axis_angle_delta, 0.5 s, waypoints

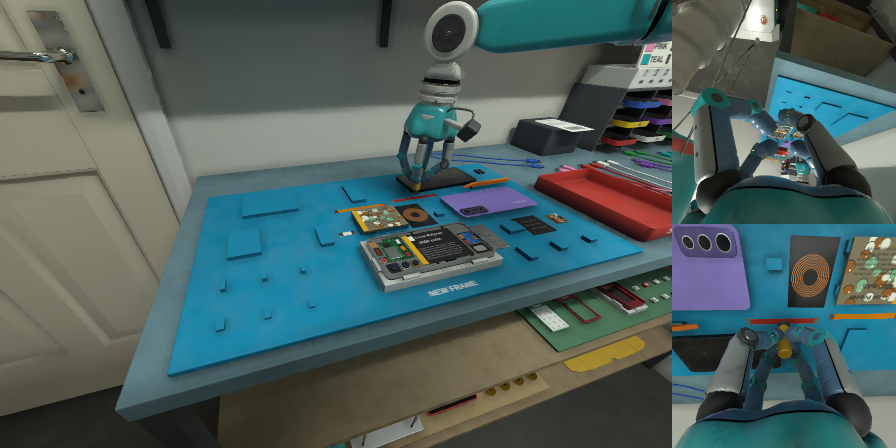R 485 -382 54, 2 4 -100, 82 57 4, 7, tips 0 -10 122, 10 0 122, 0 11 123, -10 0 122. L 356 123 159, -7 -41 -91, 63 69 -36, 6, tips 0 0 123, 19 0 91, 0 -19 91, -19 0 91. Base. Head -27 35. Camera 155 -40 259, 73 -37 -57, -45 -89 0

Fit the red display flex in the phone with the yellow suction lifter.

right position: -0.1 0.0 -1.5; rotation: -0.77 0.43 0.48 0.8; gripper: 0.0; thumb: 0.1 2.3 -1.6; index: -3.3 -0.2 -2.9; middle: 0.2 -3.0 -2.3; ring: 3.0 -0.2 -2.3
left position: 0.0 0.0 0.0; thumb: 0.0 0.0 0.1; index: 0.0 0.0 0.0; middle: 0.0 0.0 0.1; ring: 0.0 0.0 0.0
base: 0.0 0.0 0.0
head: 0.0 0.1
